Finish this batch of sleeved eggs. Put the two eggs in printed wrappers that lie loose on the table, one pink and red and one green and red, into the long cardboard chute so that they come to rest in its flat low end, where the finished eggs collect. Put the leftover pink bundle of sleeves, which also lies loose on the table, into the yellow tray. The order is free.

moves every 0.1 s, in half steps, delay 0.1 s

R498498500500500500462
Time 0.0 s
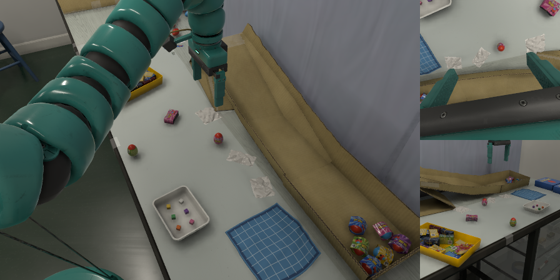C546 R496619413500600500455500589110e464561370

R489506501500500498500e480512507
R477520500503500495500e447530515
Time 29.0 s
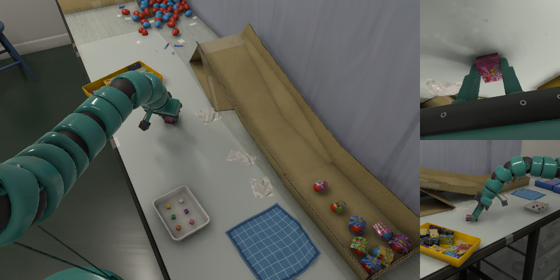C546 R464677453513588545404499529031e433613373

R500498500500500498492
hold
hold
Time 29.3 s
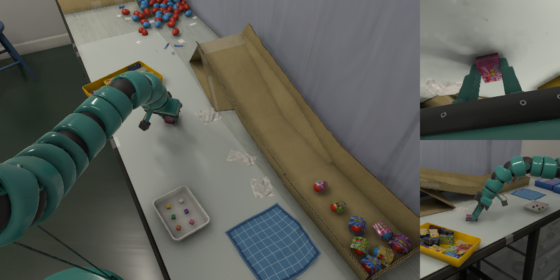C546 R464677453514588545404500529031e433613373

R496480499500498500500
R491460502
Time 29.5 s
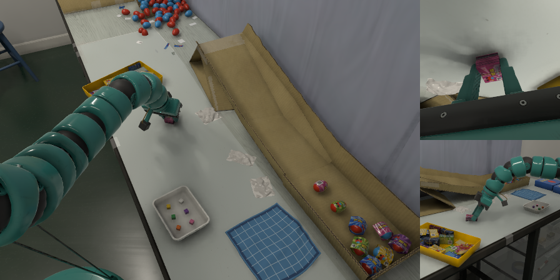C546 R464677453514588545404500529031e432613373

R481438510500494500500
R463428517500490500500
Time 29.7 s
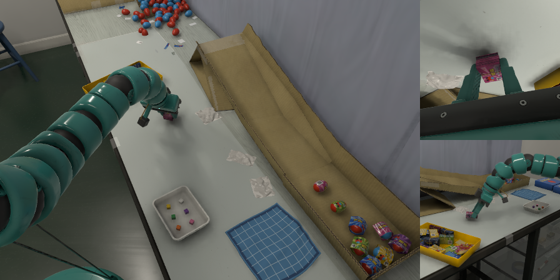C546 R463672453513588546404500527031e431612374

R439444530500488500500
R415466540498486500500
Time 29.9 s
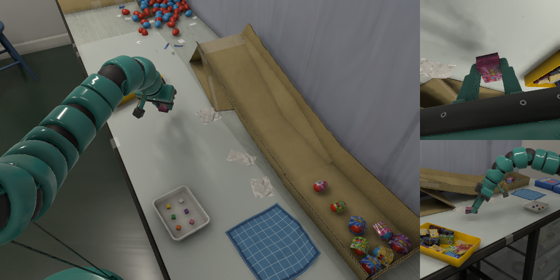C546 R459664455511588547403500523031e428608375

R404486545498486500500
R402496545500486500500
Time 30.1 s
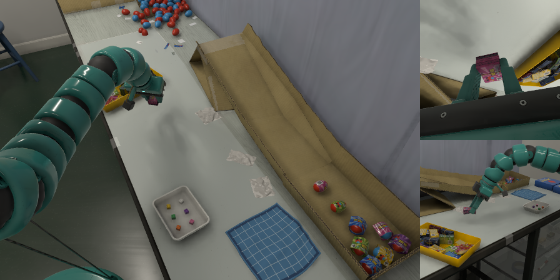C546 R449662460509588546402500518031e425605378

R402500545502486500500
R399502546502486500500
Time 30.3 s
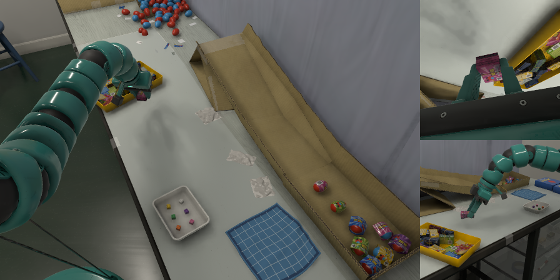C546 R438662465507588546401500513031e423603381

R401498547502486500500
R402500543500486502500
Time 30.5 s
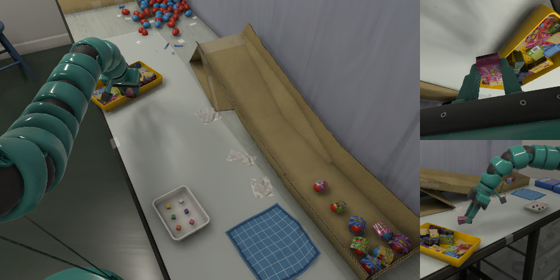C546 R428663471505588547400501508031e422601384

R407500542501486502500
R418500537500488500500
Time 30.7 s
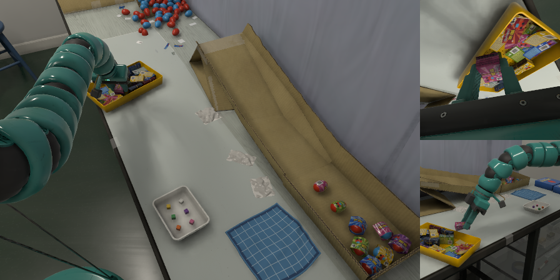C546 R418663475502589547400501503031e421596390

R437498529500492500500
R456496520502494500500
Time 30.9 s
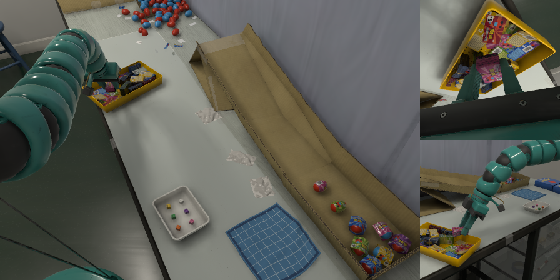C546 R409664479500588547400501499031e419592395

R475496508501496502500
hold
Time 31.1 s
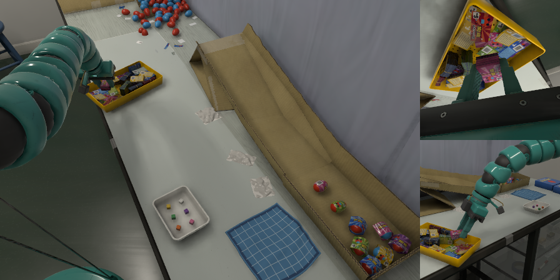C546 R405664481499588547400500497031e416589399

hold
hold
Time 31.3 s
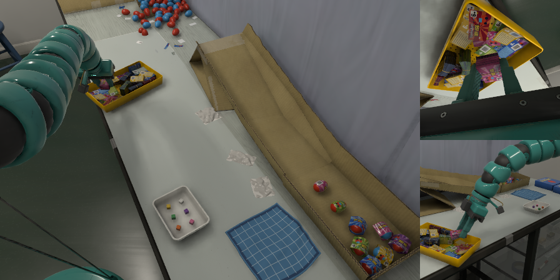C546 R406663481498588547400500497031e416589399

hold
hold
R500498498
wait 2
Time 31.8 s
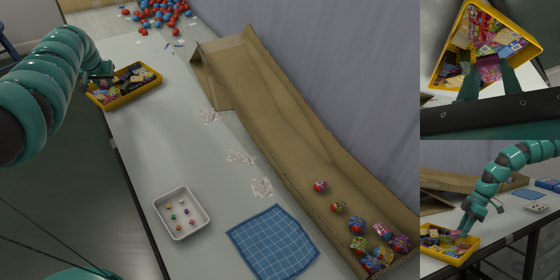C546 R405663481498588547400500497031e416589399

R501510494
R502520490
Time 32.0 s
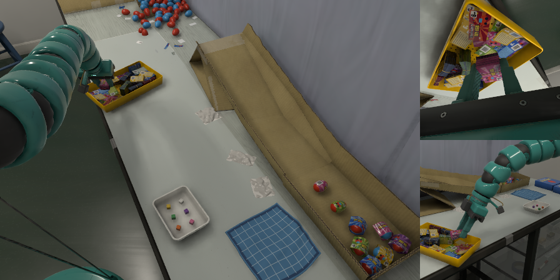C546 R405664481498588547400500497031e416589399

R501526490500502498500
R500528494
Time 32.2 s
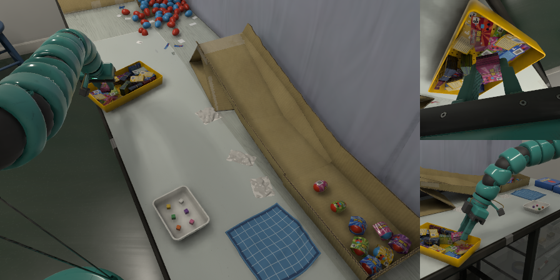C546 R406666480499588547400500497031e416590399

R499530498
R500528498
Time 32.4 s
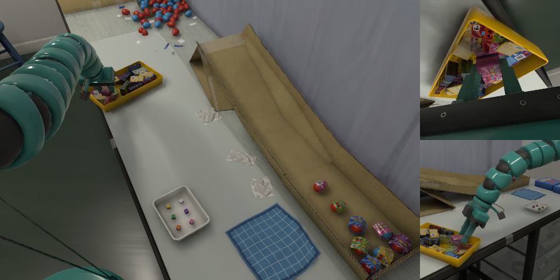C546 R406670480499588547400501498031e415592398

R499524498
R500520500500500500510
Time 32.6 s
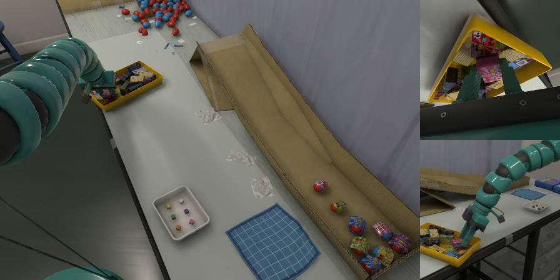C546 R406673480499588547400501498031e415593399

R498510501502500500508
hold
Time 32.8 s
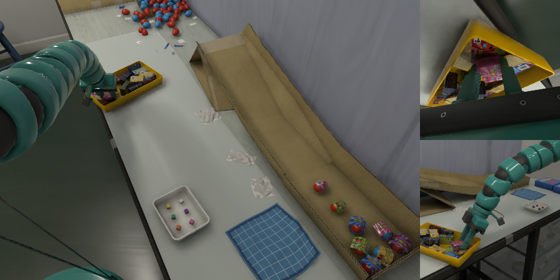C546 R406675480499588547400500498031e414594400

hold
R500498498
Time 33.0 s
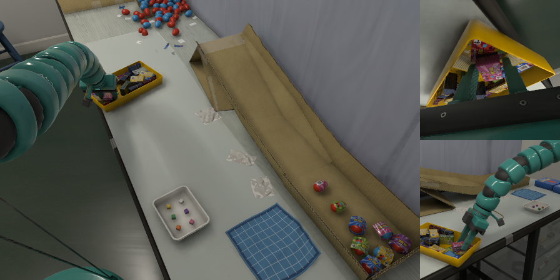C546 R406675480499588547400500498041e414594400

hold
hold
hold
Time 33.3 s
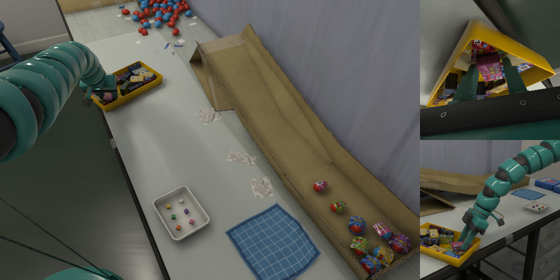C546 R406675480499588547400500498039e415594400

R499478496
R498458493
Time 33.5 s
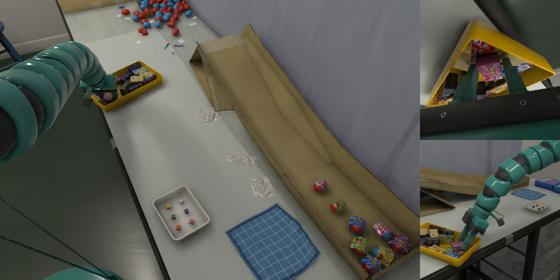C546 R406675480499588547400500498039e415594400

R501438490500500500500
R500426484498500500540
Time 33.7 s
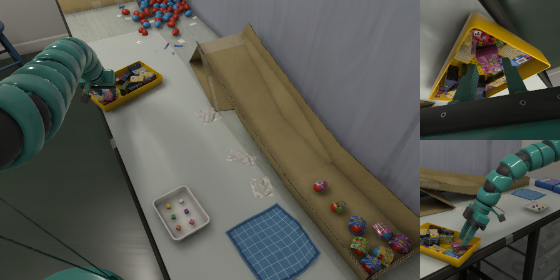C546 R406669479499588547400500498039e416593398

R500418477500500502540e516464469
R498418475500500502540e512462468
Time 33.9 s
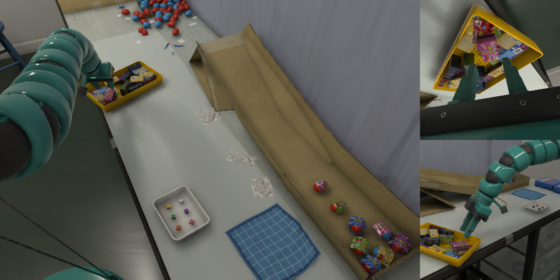C546 R406661477499588547400501498039e417590395

R500432477498500500540e494480474
R500454484498500500540e484498475
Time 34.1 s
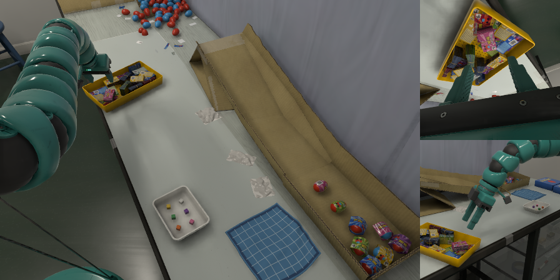C546 R406652475499588547400500498066e418586391

R501480490500500500533e487508486
hold
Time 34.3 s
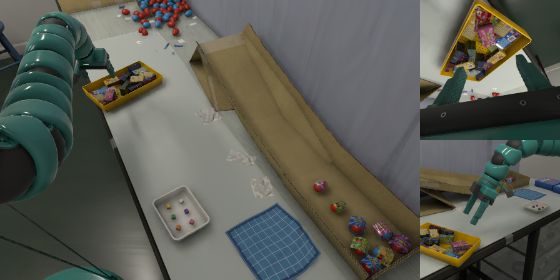C546 R406648473499588547400500498089e416586389

R500498500
hold
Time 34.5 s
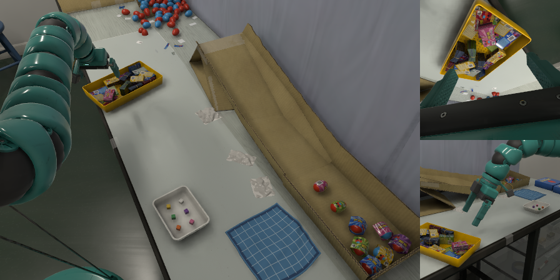C546 R406648473499588547400500498110e416587388

R499498498
hold
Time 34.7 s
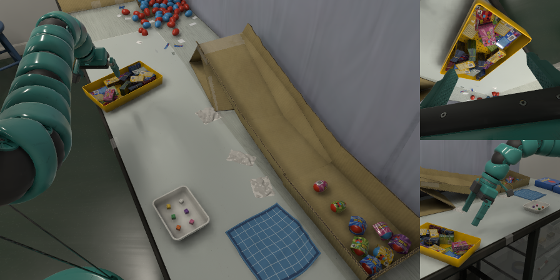C546 R406648473499588547400500498110e416586388

hold
hold
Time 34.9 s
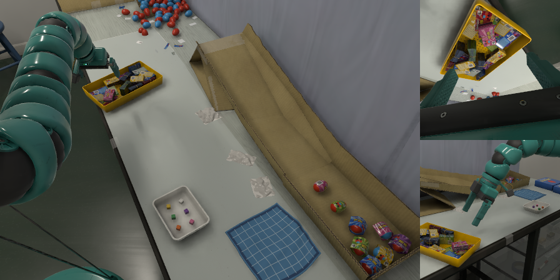C546 R406648473499588547400500498110e416586388

hold
hold
